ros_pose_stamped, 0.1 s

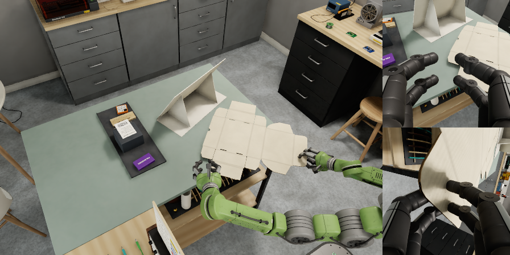R 532 -3 876, 83 12 -54, 54 9 84, 0, tips 19 -7 146, 18 7 146, -18 8 146, -18 -6 146. L 617 539 1081, 82 -41 -40, -44 -90 0, 22, tips 18 19 147, 18 -19 146, -18 -19 146, -18 19 146. Base. Camera 70 939 2075, 57 -34 -75, -51 -86 1
right_pose: {position: {x: 0.5320, y: -0.0028, z: 0.8764}, orientation: {x: 0.571, y: 0.668, z: 0.359, w: 0.315}}
right_gripper: {position: 0.0000}
right_thumb: {thumb_x: 0.0186, thumb_y: -0.0073, thumb_z: 0.1458}
right_index: {index_x: 0.0184, index_y: 0.0072, index_z: 0.1458}
right_middle: {middle_x: -0.0184, middle_y: 0.0084, middle_z: 0.1460}
right_ring: {ring_x: -0.0184, ring_y: -0.0061, ring_z: 0.1457}
left_pose: {position: {x: 0.6166, y: 0.5393, z: 1.0812}, orientation: {x: 0.816, y: -0.190, z: 0.531, w: 0.125}}
left_gripper: {position: 0.0219}
left_thumb: {thumb_x: 0.0184, thumb_y: 0.0188, thumb_z: 0.1468}
left_index: {index_x: 0.0184, index_y: -0.0190, index_z: 0.1462}
left_middle: {middle_x: -0.0184, middle_y: -0.0190, middle_z: 0.1463}
left_ring: {ring_x: -0.0184, ring_y: 0.0190, ring_z: 0.1462}
base: {forward: 0.0000, left: 0.0000, turn_left: 0.000}

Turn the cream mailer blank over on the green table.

right_pose: {position: {x: 0.5508, y: -0.0430, z: 0.8747}, orientation: {x: 0.530, y: 0.704, z: 0.376, w: 0.286}}
right_thumb: {thumb_x: 0.0184, thumb_y: 0.0178, thumb_z: 0.1307}
right_index: {index_x: 0.0184, index_y: -0.0289, index_z: 0.1203}
right_middle: {middle_x: -0.0184, middle_y: -0.0293, middle_z: 0.1204}
right_ring: {ring_x: -0.0184, ring_y: 0.0281, ring_z: 0.1204}
left_pose: {position: {x: 0.6168, y: 0.5394, z: 1.0813}, orientation: {x: 0.816, y: -0.190, z: 0.531, w: 0.125}}
left_gripper: {position: 0.0223}
left_thumb: {thumb_x: 0.0184, thumb_y: 0.0190, thumb_z: 0.1468}
left_index: {index_x: 0.0184, index_y: -0.0194, index_z: 0.1463}
left_middle: {middle_x: -0.0184, middle_y: -0.0194, middle_z: 0.1463}
left_ring: {ring_x: -0.0184, ring_y: 0.0194, ring_z: 0.1463}
base: {forward: 0.0001, left: -0.0001, turn_left: 0.000}
